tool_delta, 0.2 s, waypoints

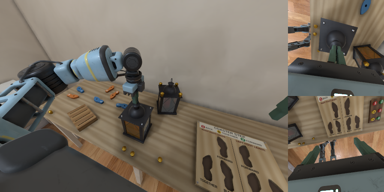R 381 187 128, 0 100 0, 92 0 -39, 110. L -43 336 359, 0 100 0, 41 0 91, 4. Base. Head 23 40. Camera 592, 0 65 76, 100 0 0

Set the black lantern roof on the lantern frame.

R500500500 L500500502500500501524
